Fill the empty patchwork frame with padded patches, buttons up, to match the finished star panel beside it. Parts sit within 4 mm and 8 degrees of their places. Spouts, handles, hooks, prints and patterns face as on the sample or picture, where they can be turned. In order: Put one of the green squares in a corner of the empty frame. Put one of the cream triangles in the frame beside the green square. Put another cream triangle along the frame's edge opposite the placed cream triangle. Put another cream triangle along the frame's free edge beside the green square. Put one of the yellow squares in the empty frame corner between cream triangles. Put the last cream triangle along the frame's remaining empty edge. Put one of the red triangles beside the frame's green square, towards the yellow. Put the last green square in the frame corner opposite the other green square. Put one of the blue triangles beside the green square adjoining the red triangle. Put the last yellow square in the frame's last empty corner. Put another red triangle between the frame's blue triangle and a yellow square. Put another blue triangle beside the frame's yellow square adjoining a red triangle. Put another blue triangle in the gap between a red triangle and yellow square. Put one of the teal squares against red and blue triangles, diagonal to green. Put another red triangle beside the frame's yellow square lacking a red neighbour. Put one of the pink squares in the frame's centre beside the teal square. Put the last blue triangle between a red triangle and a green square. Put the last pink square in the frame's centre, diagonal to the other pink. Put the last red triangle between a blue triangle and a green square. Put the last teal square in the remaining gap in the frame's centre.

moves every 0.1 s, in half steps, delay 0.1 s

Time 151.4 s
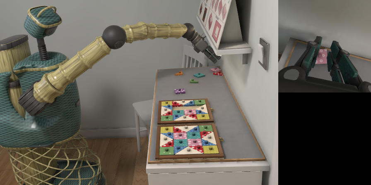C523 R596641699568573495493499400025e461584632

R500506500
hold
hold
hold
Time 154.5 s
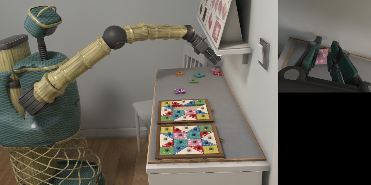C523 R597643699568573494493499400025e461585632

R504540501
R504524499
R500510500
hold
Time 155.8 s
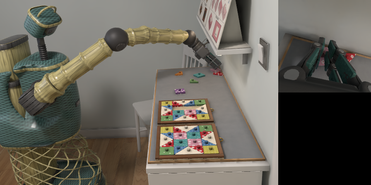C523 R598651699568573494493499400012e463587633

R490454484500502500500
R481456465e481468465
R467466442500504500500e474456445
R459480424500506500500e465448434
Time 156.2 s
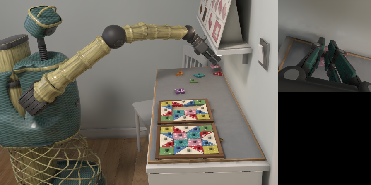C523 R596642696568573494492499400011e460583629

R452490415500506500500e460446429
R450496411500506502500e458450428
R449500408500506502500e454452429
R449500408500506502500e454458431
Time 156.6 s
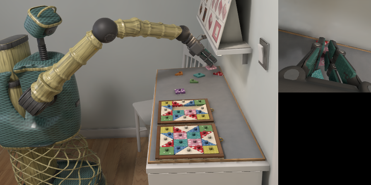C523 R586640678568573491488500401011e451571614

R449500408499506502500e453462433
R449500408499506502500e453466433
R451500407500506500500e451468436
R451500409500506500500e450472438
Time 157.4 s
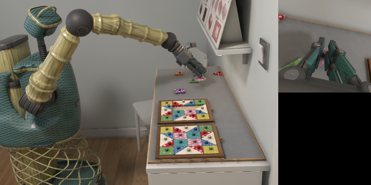C523 R564640637567573486480500402011e430556585

R451500407498506500500e446488439
R449500409500506502500e445490441
R449500409500506502500e444492440
R451498407500506500500e442496440
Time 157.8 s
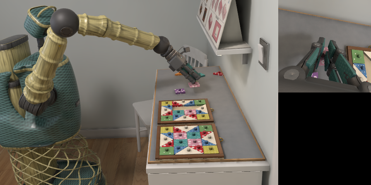C523 R553640617566573483476500403011e418553571

R451500409500506500500e441500442
R449500409498506500500e441502442
R451498409498506500500e441504442
R452500411500506502500e441508444
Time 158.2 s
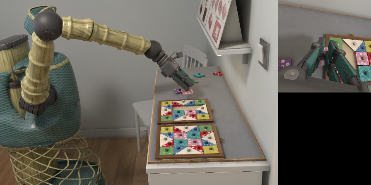C523 R542640596566573480472500404011e404553558

R455504418500506502500e444510450
R460508429500506500500e455510459
R471516449498506500500e471508472
R482520467
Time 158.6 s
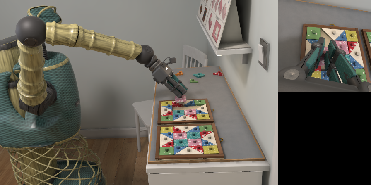C523 R533641578565573478468500405011e392555546

R492516483
hold
hold
hold
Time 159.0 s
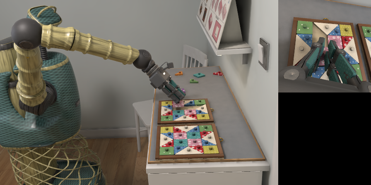C523 R530644573564573477466500406011e390556544

hold
hold
R500508500500502500500
R498516499
R498520500
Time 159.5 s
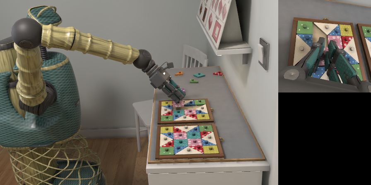C523 R530644573564573476466500406011e391556544

R498520500
R500518500
R498514500
hold
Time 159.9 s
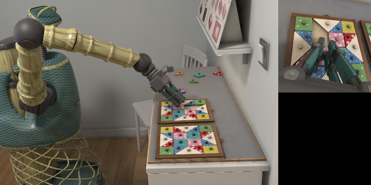C523 R530649573564573476465499406011e392556544

hold
hold
R500502502500500500513
hold
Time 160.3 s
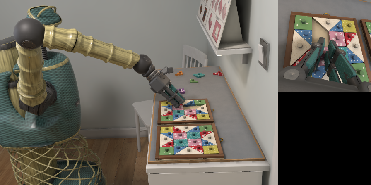C523 R530649573564573476465500406012e392556544

hold
hold
R500496500
R500480500
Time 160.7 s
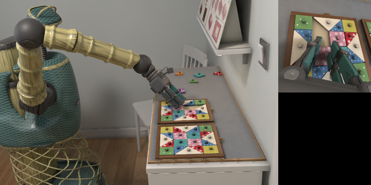C523 R530650573564573476465500406025e393556544

R501464504e487496499
R509456518e496492507
R521460536497498497500e510486524
R537474561497498495500e533482543
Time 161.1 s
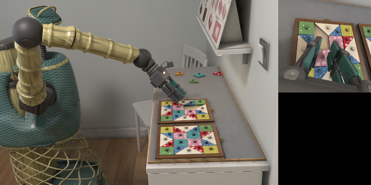C523 R531642575564573476466500406025e391555545

R546490579499498494500e554482559
R555498590499498494500e564484567
R558500593496496493500e567488570
R559498597498496492500e566492575
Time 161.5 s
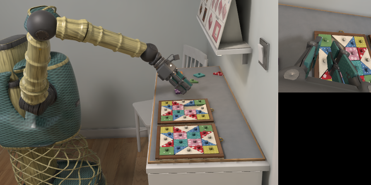C523 R541640593568569476467499406025e401552557

R557500597498496492500e563496573
R556498595498498492500e561502574
R558498595498498492500e561504574
R558500595498496492500e559508572
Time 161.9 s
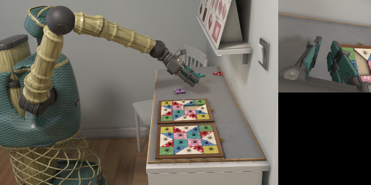C523 R554640614572565476469499405025e415551574

R558498595498496492500e557510575
R558500593498496492500e555514575
R559498597498496492500e553518575
R556500595498498492500e551522576
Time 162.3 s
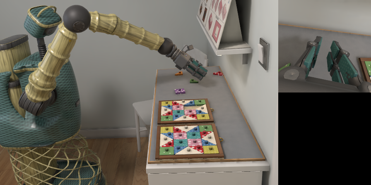C523 R567640635576561477471499404025e428553590

R556500593498498492500e550526576
R558498593498496492500e547528575
R558498593498496492500e547532575
R558500595498496492500e547538575
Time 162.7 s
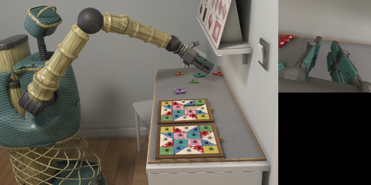C523 R579640656579557477473499404025e439559607

R558500593498496492500e545542575
R551502584498498492500e540542571
R545506573498498492500e534540562
R534512554498498492500e524532548
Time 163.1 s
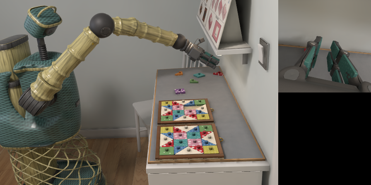C523 R591640676582553478474499403025e449568623

R523514534499498494500
R510508514499498496500
hold
hold
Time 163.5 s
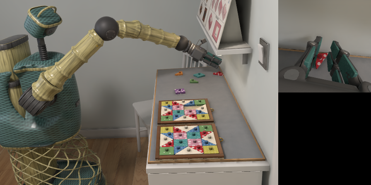C523 R595643682584550478475499403025e453573631

hold
hold
hold
R508522500
R514542499
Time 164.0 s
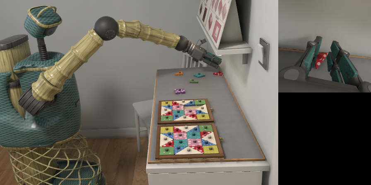C523 R595643682584550479476499403025e452573631

R514542499
R508524500
R502508501
hold
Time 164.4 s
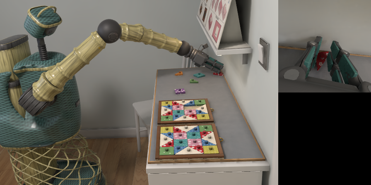C523 R597650682584550479476499403025e455577633

hold
hold
R500500500
R500500500500500500475
hold
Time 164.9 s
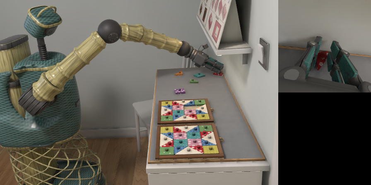C523 R598651682584550479476499403025e455577633

hold
hold
R500496500
R498480500e496494493
R495464497500498500500e492486483
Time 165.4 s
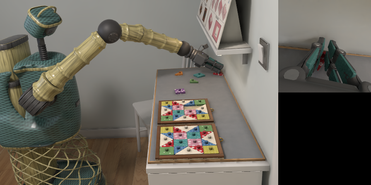C523 R598650682584550479476499403012e455577633

R491454482501490504500e486476458
R487454464502482508500e480470427
R479462439503474512500e475468391
R470472421503468514500e471474365
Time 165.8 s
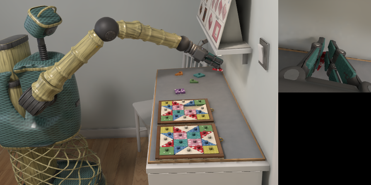C523 R596642678584552484482499402012e453572625

R464484410501466514500e469486349
R461492407499466515500e471502347
R460494405499466513500e468516343
R458494405500466510500e468534343
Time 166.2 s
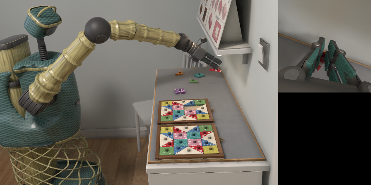C523 R589638660579561504506499400012e446569595

R460498405500466508500e468550345
R460500403498466509500e467564349
R458500403498466507500e463572357
R456500406499466502500e461580365
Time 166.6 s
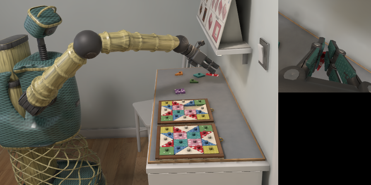C523 R580637639572566522530499405012e439577562

R456502406500466500500e459586376
R458502403502466500500e457592385
R456502404503466497500e456596395
R456504404503466495500e455594408
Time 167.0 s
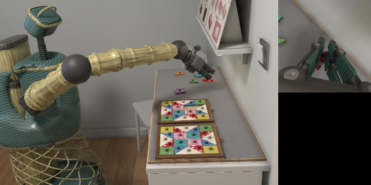C523 R571637619564566539553498415012e431595535

R453506402505464495500e453594417
R453506402507464494500e456592428
R456508404509466494500e459586440
R456508404510466491500e461580450
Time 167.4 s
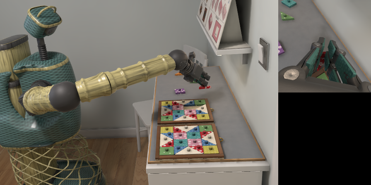C523 R562638598554562556573499431012e421614517

R460512411510466491500e470572462
R465518422511466493500
R474524443511472495500
R483526465507480496500
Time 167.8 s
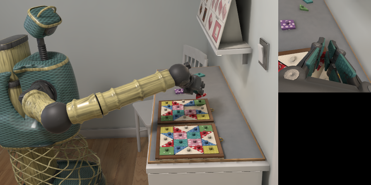C523 R553640578542554573587498451012e414629508

R492518483504490499500
R499506496502496500500
hold
hold
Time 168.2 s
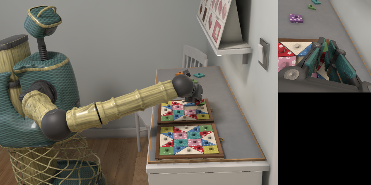C523 R551644573536551579591499459012e413634507

hold
hold
R499498502
R499498504
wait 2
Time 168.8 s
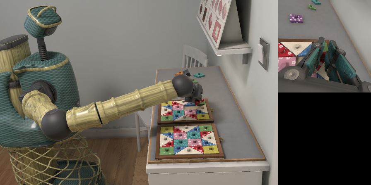C523 R551643574536551579591499459012e413634507

hold
R499512502
R497524505500498500500
R497526505
R499522502
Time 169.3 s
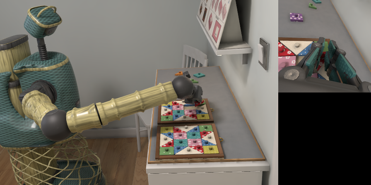C523 R551646574535551579592499460012e413635507

R503516503
R505512503
R505506503
hold
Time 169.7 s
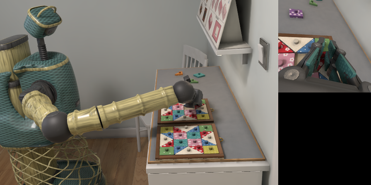C523 R551650574535551579592499460012e413637507

hold
R500500502498500500513
hold
R500500502500500500500
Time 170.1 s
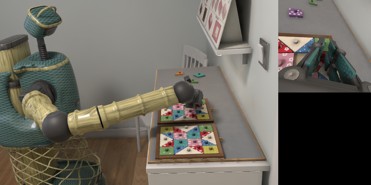C523 R551650574535551579592499460016e414636507

hold
R498498500
R499482502500500502500
R501464504
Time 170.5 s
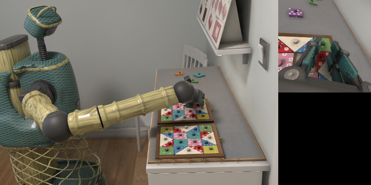C523 R551650574535551579592499460025e414636507

R503454522495504503500e508480508
R506456542491510506500e514466513
R513472569487514507500e515454519
R516486593485518508500e525446527
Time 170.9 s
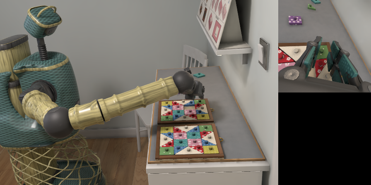C523 R552642579536554576590501457025e415631509

R519496604483520508500e531442534
R520498606483518508500e537436542
R520498608484518510500e541432552
R519500611486518510500e546430561
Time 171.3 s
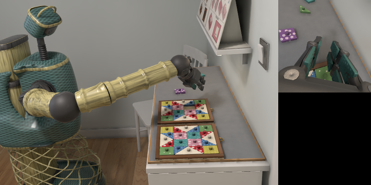C523 R556641600541565564584500445025e422619516

R518500609486518512500e548428569
R520500606486518512500e550426578
R522498606486518512500e550426589
R521500610484518512500e553432598
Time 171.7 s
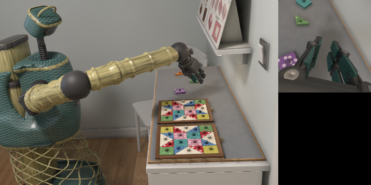C523 R560641623543574551576500434025e432603531

R520500608487518514500e552438605
R522502606489520513500e549444609
R521502604487520514500e549452616
R522500606487518514500e548460622
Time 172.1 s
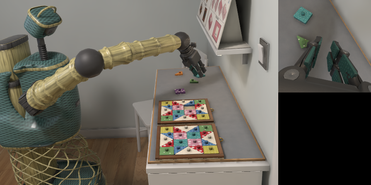C523 R565641646542583537565501424025e443590554

R522502606489518513500e547470624
R521502602491518515500e545480625
R519506596491518515500e542490623
R518510584491518515500e536500613
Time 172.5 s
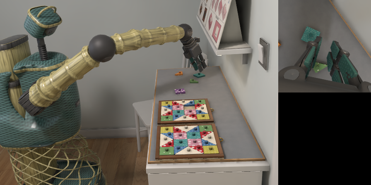C523 R569641669536590524554500416025e454583581

R513516561493514512500e528508588
R509516537494510508500e518510557
R504510516
R501504504500502500500
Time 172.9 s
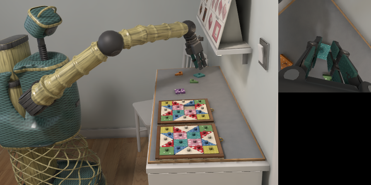C523 R572644683530594514545499411025e460585601

hold
R500500500
R500502500
R500520500
